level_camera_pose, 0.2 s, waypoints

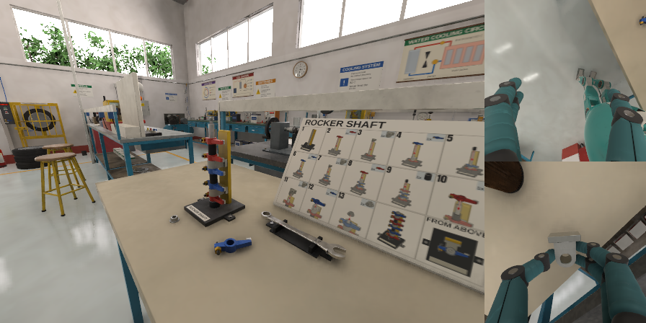R 678 222 122, 0 100 -1, 10 1 99, 23, tips 0 -20 145, 12 21 146, -12 19 146. L -366 -62 102, -1 100 0, 100 1 7, 126, tips 0 75 145, 12 -74 147, -12 -74 147. Base. Head 5 15. Camera 282, 0 26 97, 100 0 0
R670555280500600499510501599023t500500500i500500500m500500500 L409484275499600500600501507126t500500500i500500500m500500500 B500500500 E500500

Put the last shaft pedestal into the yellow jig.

R660549280500600499517501599009t500520491i500483494m500484494 L409485275
